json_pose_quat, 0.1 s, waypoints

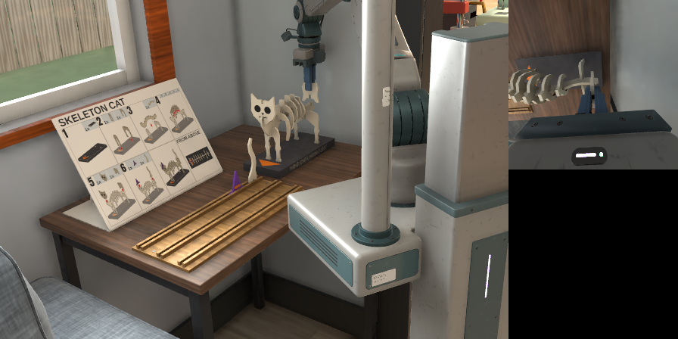R 680 -101 952, 1 1 -100, 51 -86 0, 6. Base. Camera -898 685 1430, 86 -32 -39, -37 -93 -7
{"arm": {"position": [0.680, -0.101, 0.952], "rotation": [0.001, -0.965, -0.262, -0.007], "gripper": 0.006}, "base": [0.000, 0.000, 0.000]}

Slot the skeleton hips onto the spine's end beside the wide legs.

{"arm": {"position": [0.679, -0.101, 0.946], "rotation": [0.003, -0.964, -0.266, -0.006], "gripper": 0.000}, "base": [0.001, 0.000, 0.000]}
